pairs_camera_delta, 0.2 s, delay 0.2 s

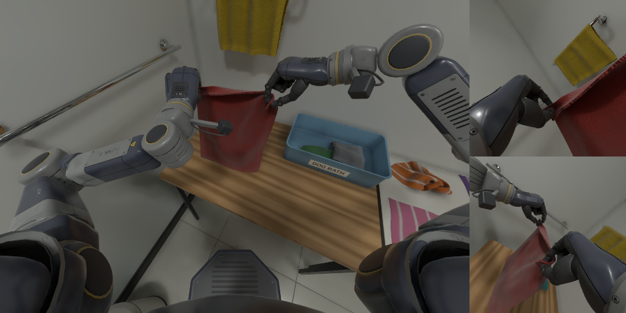R 96 -145 407, -36 39 85, -79 -62 -5, 0, tips 17 39 122, 17 56 124, 7 45 63, -10 43 56, -22 42 51. L -105 -194 446, 0 -32 95, 0 95 32, 0, tips 14 -40 123, 17 -57 125, 7 -45 63, -10 -43 56, -22 -42 51. Base. Head 0 52. Camera 618, 0 -61 -79

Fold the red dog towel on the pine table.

R: position x=+0 y=-1 z=-1 rotation rx=+0.0 ry=+0.0 rz=+0.0 grip=+1 thumb thumb_x=-1 thumb_y=+5 thumb_z=-2 index index_x=+1 index_y=-5 index_z=-2 middle middle_x=+0 middle_y=+0 middle_z=+0 ring ring_x=+0 ring_y=+0 ring_z=+0 little little_x=+0 little_y=+0 little_z=+0 | L: position x=-1 y=-1 z=-1 rotation rx=+0.4 ry=-0.1 rz=-0.1 thumb thumb_x=+2 thumb_y=-7 thumb_z=-2 index index_x=+1 index_y=+9 index_z=-3 middle middle_x=+0 middle_y=+0 middle_z=+0 ring ring_x=+0 ring_y=+0 ring_z=+0 little little_x=+0 little_y=+0 little_z=+0 | base forward=+0 left=+0 turn_left=+0.0
